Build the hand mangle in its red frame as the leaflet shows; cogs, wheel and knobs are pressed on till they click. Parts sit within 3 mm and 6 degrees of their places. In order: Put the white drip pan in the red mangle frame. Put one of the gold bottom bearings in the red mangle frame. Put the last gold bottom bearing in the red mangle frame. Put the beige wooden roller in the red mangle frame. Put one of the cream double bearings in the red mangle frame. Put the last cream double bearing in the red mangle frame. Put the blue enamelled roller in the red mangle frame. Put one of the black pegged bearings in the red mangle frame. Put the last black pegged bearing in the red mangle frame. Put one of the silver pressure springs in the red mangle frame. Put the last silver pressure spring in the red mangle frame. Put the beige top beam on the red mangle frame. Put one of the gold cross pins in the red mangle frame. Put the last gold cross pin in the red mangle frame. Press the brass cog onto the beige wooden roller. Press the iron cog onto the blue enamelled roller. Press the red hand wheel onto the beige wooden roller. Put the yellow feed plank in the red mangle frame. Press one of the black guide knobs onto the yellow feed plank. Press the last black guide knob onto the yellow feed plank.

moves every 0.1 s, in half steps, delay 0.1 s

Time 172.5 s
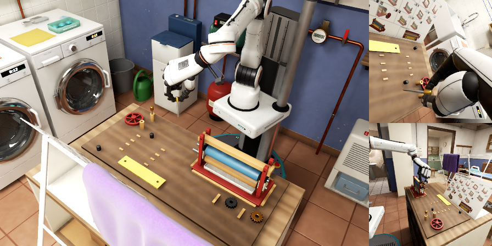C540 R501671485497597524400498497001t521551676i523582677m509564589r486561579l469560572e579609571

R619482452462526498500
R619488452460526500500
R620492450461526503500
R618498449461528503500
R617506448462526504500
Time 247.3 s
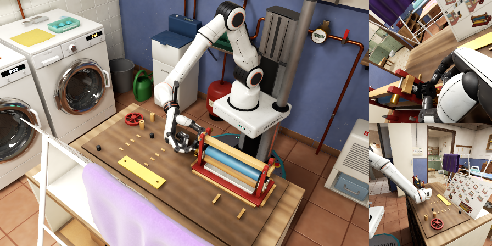C540 R515708460581527448442524422020t525538654i524594656m509564589r486561579l469559572e548619560

R495498506
hold
R500498503
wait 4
R499498502
R500498500
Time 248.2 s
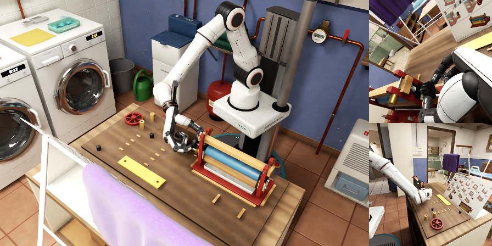C540 R514708461581527448442524422020t525538654i524594656m509564589r486561579l469559572e548619560

R503498500t500505499i501495498
hold
hold
hold
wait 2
R503498500
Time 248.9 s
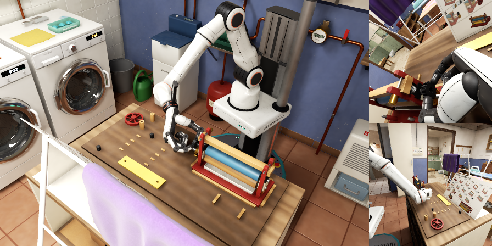C540 R514708460581527448442524422020t524538655i525594656m509564589r486561579l469559572e548619560

R507498498
R508498497
R507498498
R506498500
hold
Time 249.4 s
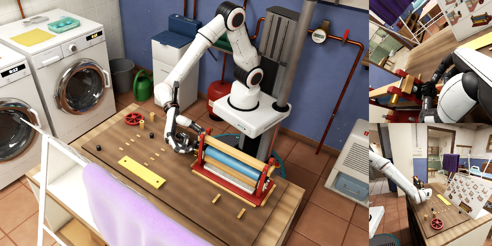C540 R515708460581527448442524422019t524538655i525593656m509564589r486561579l469559572e549619560

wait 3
R500498503
R496498505
R495498506
R495498506
hold
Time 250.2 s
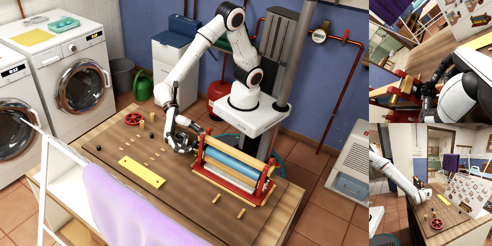C540 R514708460581527448442524422019t524538655i525594656m509564589r486561579l469559572e548619560

hold
hold
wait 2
R500498503502498494500
R499498504505496491500
R500498503505496494500
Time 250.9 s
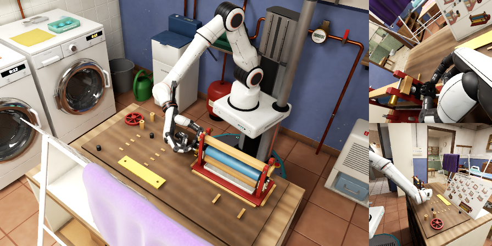C540 R514708461583525449444527422019t524538655i525594656m509564589r486561579l469559572e547620559

R503496500501498498500
hold
R503498500t502506498i500496500
hold
hold
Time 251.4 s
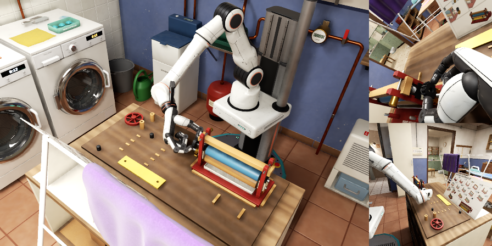C540 R514708460583525450445528422019t525539655i524594657m509564589r486561579l469559572e547620559

R500498503
hold
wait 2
R500498503495504503500
R500496503492508506500
R502496501495506506500
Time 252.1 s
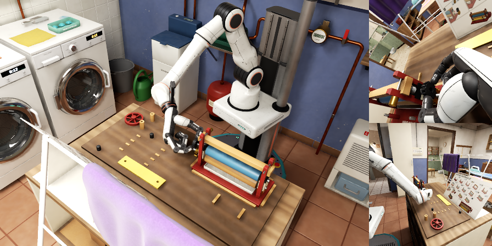C540 R514708460582525448443526422019t525539654i524594657m509564589r486561579l469559572e547619559

R503498500
R503500500
hold
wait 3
R503498500
R507498498t500504498i501494497
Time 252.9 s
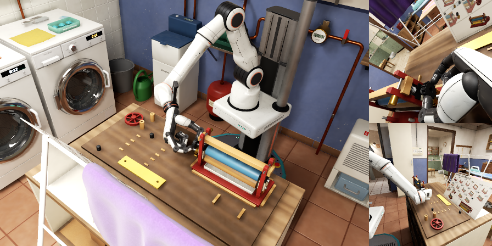C540 R514708460580525446441523423019t525539654i524594657m509564589r486561579l469559572e548619560

R508496497
R507496498
hold
hold
R502498501
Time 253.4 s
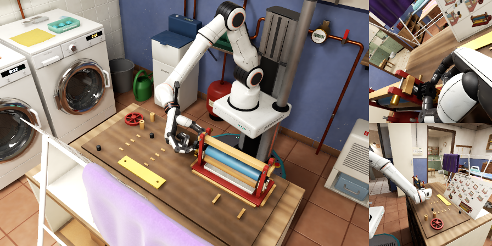C540 R515708459580526446441523423020t524538654i524594656m509564589r486561579l469559572e549619559

hold
hold
R507498495497500497500t501508498i501493498m500500501r500500501
R512498492497500495500t501511497i501491497
R512500492
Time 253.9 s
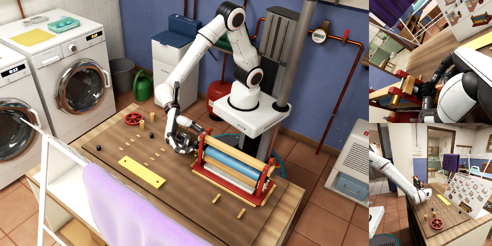C540 R516708458581524446441523422019t524538654i524593656m509564589r486561580l469559572e548619559

R510498495498500499500t502511497i502490497r499500499
R508498497
R508498497m500500499
R508498497
hold
R503498500
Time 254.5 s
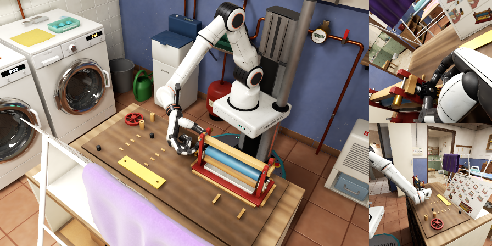C540 R518708457581522446442524422018t524539654i525593656m509564589r485561579l469559572e548619558

R500498503
R498498506
R495498506
hold
hold
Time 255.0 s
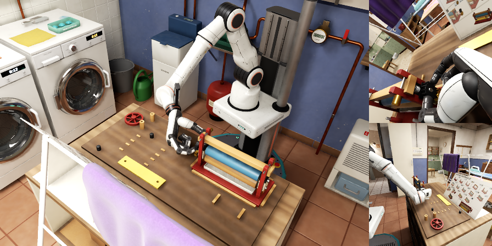C540 R517708458581522446442524422018t525539655i525593657m509564589r485561579l469559572e548619558

hold
R500496506
R502496507
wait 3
Rt501505498i501495498
Rt501500500i500499500
Rt500499500i500501500
Rt500499500i500501500
Rt500498500i500502500
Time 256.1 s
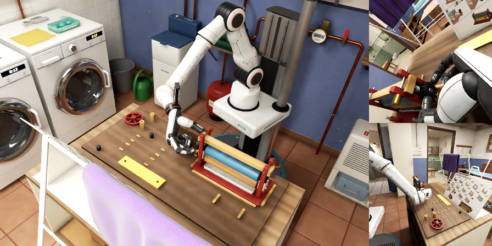C540 R517708458581522446442524422021t524537655i524596657m509564589r485561579l469559572e548619559

Rt500497500i500502500
Rt498492505i498509503m500498506r500500504l501498504
Rt495489513i497513513m500497510r500499506l500498504
Rt497487519i498515520m500497511r501495507l501497508
Rt500486515i499513514m500500509r500498507l501499505
Rt501485507i500514505m500501506r500499507l501500504
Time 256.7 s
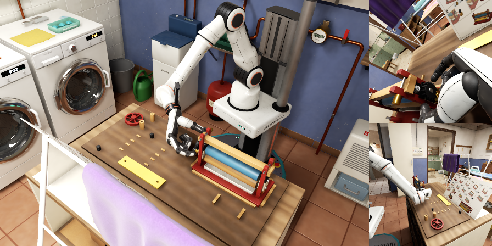C540 R517708458581522446442524422044t521522672i521614676m509561600r486557587l469556579e548619559

Rt501489502i500511501l501500502
Rt500492500m500500502r500500503l500500502
Rt500495500r500500502l500500502
Rl500500502
hold
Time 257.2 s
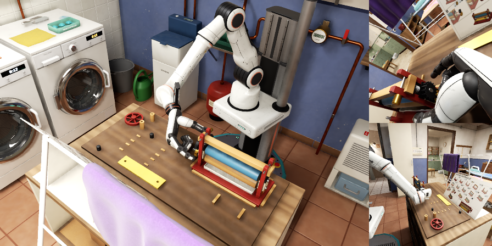C540 R517708458581522446442524422067t522506677i521627678m509562605r486557594l469556583e548619559

Rl501499501
hold
R491498511
R469498526500498503500
R448496545508494512500
R435494557519490527500
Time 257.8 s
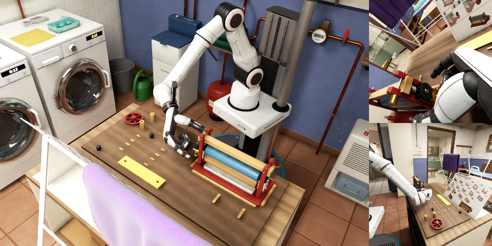C540 R511708464581527448442523422067t522506677i521627678m509562605r486557594l470555584e546619560

R432492560526486541500
R431492562529484546500
R431494562529484546500
R431494562526484546500
R433494561525484548500
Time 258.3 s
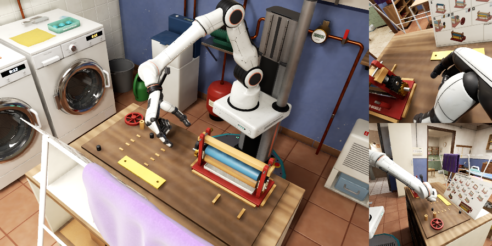C540 R491709481568567469444520420067t522506677i521627678m509562605r486557594l470555584e549617566

R436496561523484549500
R435498563522484551500
R436500561522484551500
R438500563522484551500
R439500564521484550500
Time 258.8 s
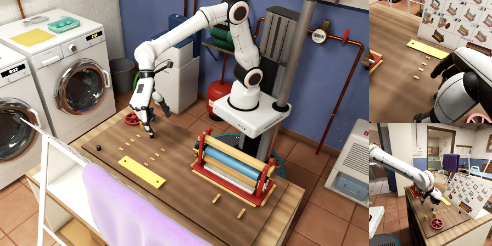C540 R472711499534594493448513415067t522506677i521627678m509562605r486557594l470555584e555614569

R439504564519484551500
R439506564516486551500
R442508564514486551500
R442510564514486551500
R447510558512486547500
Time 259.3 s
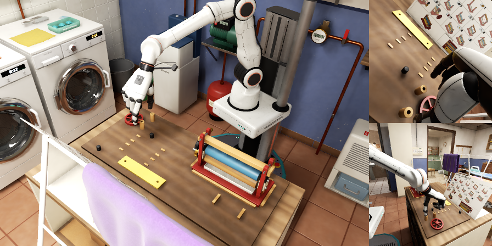C540 R453713517488599509456503410067t522506677i521627678m509562605r486557594l470555584e562612573

R458508546508488539500
R474508533506492527500
R490504515
R499500504502500504500
hold
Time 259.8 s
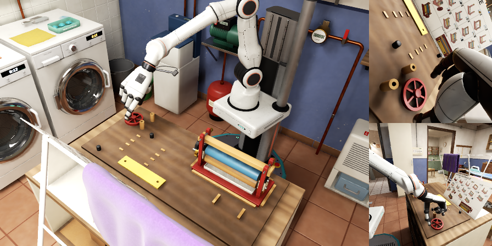C540 R445715524469594512462499408067t522506677i521627678m509562605r486557594l470555584e565611575

hold
R501518498
R501536496
R501540496
R501532498
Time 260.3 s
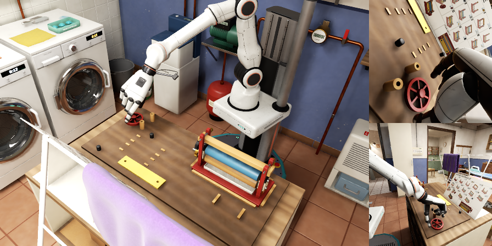C540 R445721523469594512462499408067t522506677i521627678m509562605r486557594l470555584e562612574

R502528501
R502526501
R502514501
R502504501
hold
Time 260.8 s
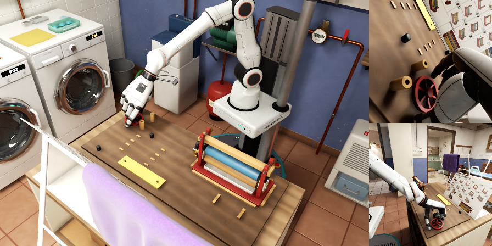C540 R445726524469594513462500408067t521506677i521627678m509562605r486557594l470555584e560612573

R500502500499498502500
hold
R502502501t500501500
Rt500504500i500498500
Rt500509500i500492500
Rt500513500i500489500
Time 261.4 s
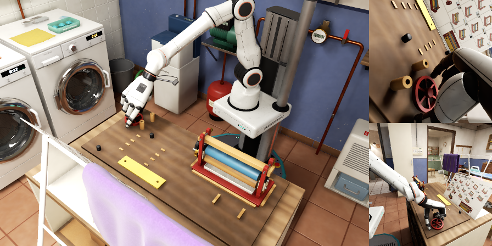C540 R445726524468594513462500407065t521506676i521624678m509562605r486557594l470555584e560612573

Rt500513500i500489500
Rt501504500i500498500r500500499
Rt502508500i501492500m500500496r500500496l500501497
Rt502516500i501485499m500499495l501501496
Rt502517500i501483499m500500495r500500496l501501496
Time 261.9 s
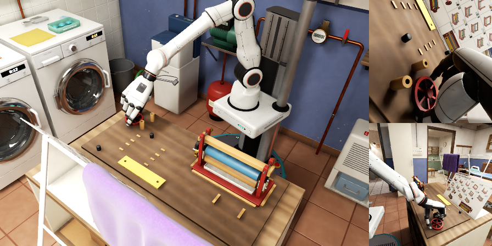C540 R445726524468594512462499407054t520514676i521616678m509561602r486557591l470556582e560612573

Rt502523498i501480498m500500495r500500496l501501496
Rt502523498m500500496r500500496
Ri502480498m500500496r500501496l500501497
Rm500500496r500501496l500501497
Rm500500496r500501496l500501497
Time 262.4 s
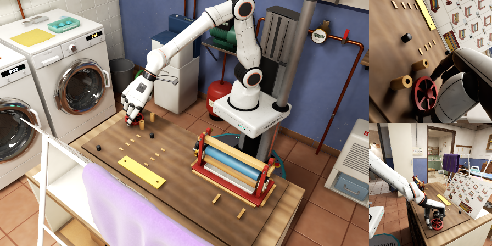C540 R445726524468594513462500407052t520515677i521615678m509561595r486558585l470558576e560612573

R500498500m500500496r500501496l500501497
R501476498
R504450495497500497500m500502498r499502498l500501498
R513430488494500492500
R527426478488500484500
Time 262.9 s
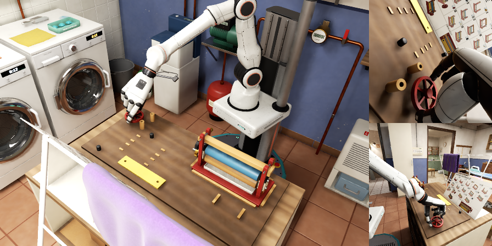C540 R446717522471595510462498407053t521515677i522615678m509563590r486560580l469559572e563611574

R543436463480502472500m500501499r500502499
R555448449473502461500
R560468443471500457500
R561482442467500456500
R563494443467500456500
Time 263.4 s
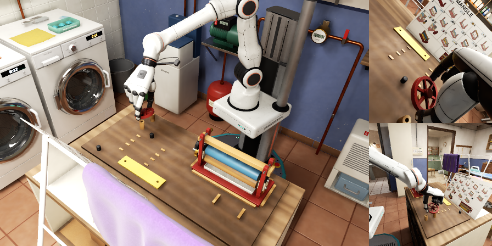C540 R462706507502599487459489409053t521515677i522615678m509564589r486561580l469559572e563611574

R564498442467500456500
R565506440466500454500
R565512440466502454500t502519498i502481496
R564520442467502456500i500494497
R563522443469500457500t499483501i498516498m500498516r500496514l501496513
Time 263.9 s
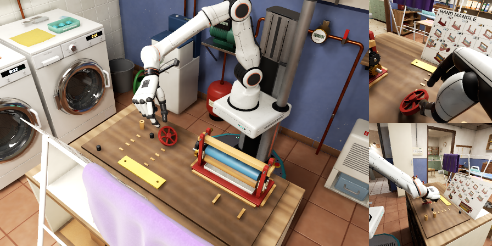C540 R481708489539583459452480414017t523539675i524592674m509564589r486561580l469559572e555614571

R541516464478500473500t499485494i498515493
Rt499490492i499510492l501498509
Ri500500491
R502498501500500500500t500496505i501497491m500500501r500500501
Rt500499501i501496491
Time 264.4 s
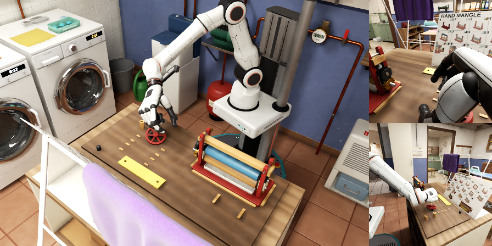C540 R487709484548573452450478416038t521524670i522604662m509562605r486557593l470555585e551616570

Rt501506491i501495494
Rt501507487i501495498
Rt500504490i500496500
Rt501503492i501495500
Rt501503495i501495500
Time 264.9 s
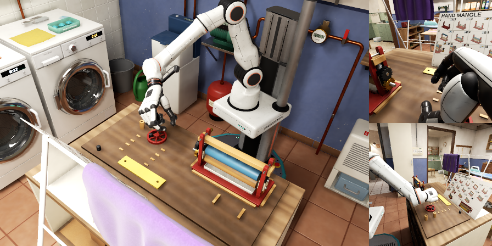C540 R487709484548573452450478416027t523531657i524597656m509562605r486557594l470555585e551616570

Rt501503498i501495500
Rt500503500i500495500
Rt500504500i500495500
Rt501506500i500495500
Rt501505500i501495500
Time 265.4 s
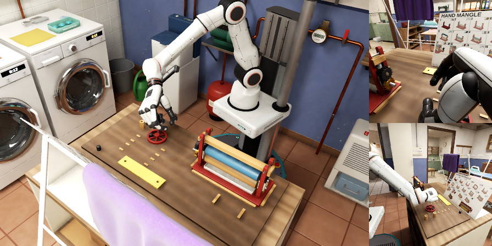C540 R487709484548574452450478416017t524537655i525589657m509562605r486557594l470555585e551616570

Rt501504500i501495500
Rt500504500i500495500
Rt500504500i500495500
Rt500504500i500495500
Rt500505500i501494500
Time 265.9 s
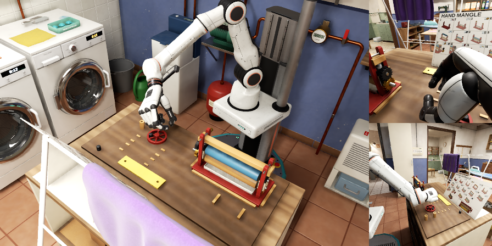C540 R487709484548574452450478416006t524544655i526582657m509562605r486557594l470555585e551616570

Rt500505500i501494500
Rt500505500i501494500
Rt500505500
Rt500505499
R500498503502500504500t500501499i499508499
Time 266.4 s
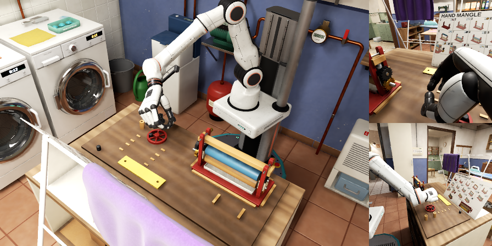C540 R487709484548574452450478416000t524552655i527575657m509562605r486557594l470555585e551616570

R496500505509496514500t500493500i498514499
R492500506519492524500t500487501i498517499
R488500508525488535500t499484502i497517500
R486502509529486543500t498483506i497516506
R486502509529486546500t496485513i497516516
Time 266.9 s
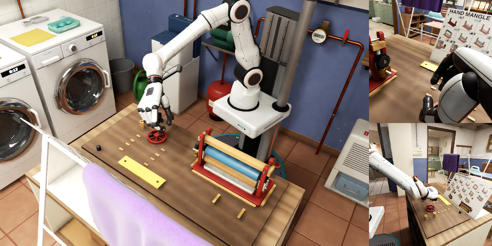C540 R483711487531590470462483409025t523534657i523600658m509562605r486557594l470555585e557613570

R488502511527488548500t498486518i499510518
R487504512526488549500t502484514i500514512
R488506514526486549500t501484507i500515505
R490508512523486549500i500514502
R490508512520488547500t501493500
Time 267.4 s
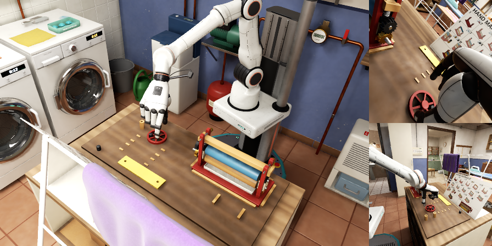C540 R477714491490599495480493402063t522509677i521625678m509562605r486557594l470555585e569610572

R492508512517488541500
R494506510512490535500t499498500
hold
hold
R500500500500500500500
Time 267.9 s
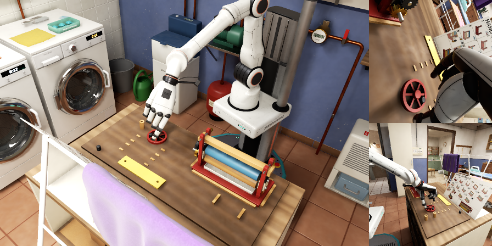C540 R474715493467594503487499401067t522506677i522627678m509562605r486557594l470555585e574610574

hold
hold
R500518503
R500536503
R500540503
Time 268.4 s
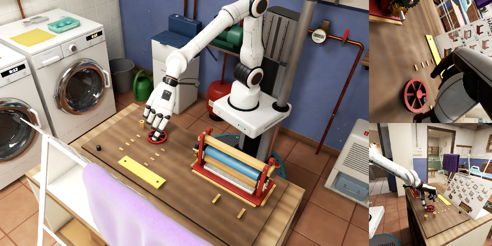C540 R474719493467594503487499401067t522506677i522627678m509562605r486557594l470555585e573610573

R500532503
R502528501
R502526501
R500516500
hold
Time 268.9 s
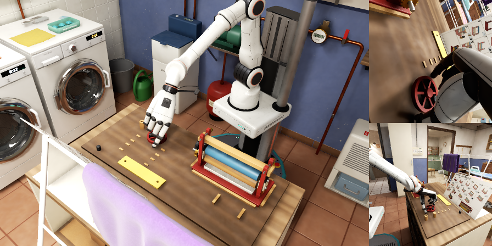C540 R474726493466594504487499401068t521506677i522627678m509562606r486557594l470555585e570610571

hold
R500504503
Rt501503500i500498500
Rt501508500i500492500
Rt501512500i500489500
Rt500513500i500488500
